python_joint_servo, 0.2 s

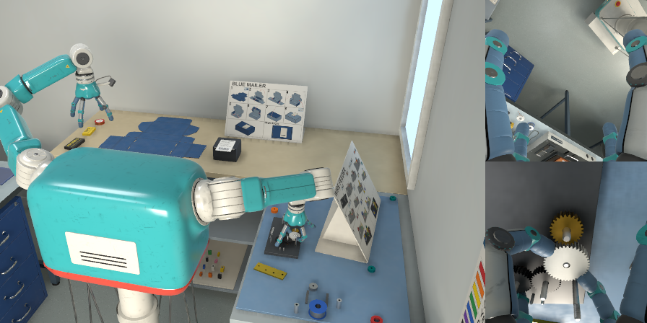R joints 61 58 -92 72 -88 54 -20, 483 -413 34, 0 0 -100, -69 -73 0, 33, tips 0 -23 111, 94 0 111, 0 24 110, -80 0 121. L joints 91 73 -55 100 -69 112 -37, 416 308 486, 0 0 -100, 0 -100 0, 126, tips 0 73 123, 73 0 123, 0 -73 123, -73 0 123. Torso joints 602. Base. Camera -959 -560 1175, 85 20 -49, 23 -97 0
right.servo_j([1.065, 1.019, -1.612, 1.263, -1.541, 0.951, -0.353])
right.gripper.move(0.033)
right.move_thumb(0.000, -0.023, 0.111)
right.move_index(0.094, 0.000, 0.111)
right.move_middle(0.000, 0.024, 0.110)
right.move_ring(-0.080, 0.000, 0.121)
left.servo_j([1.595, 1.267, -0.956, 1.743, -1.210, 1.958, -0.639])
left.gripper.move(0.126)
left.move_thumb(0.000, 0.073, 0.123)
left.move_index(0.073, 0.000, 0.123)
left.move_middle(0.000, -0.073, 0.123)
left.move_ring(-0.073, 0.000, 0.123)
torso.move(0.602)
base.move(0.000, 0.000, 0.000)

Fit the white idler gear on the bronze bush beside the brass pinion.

right.servo_j([1.060, 1.015, -1.613, 1.259, -1.544, 0.946, -0.351])
right.gripper.move(0.019)
right.move_thumb(0.000, -0.016, 0.107)
right.move_middle(0.000, 0.014, 0.106)
right.move_ring(-0.083, 0.000, 0.119)
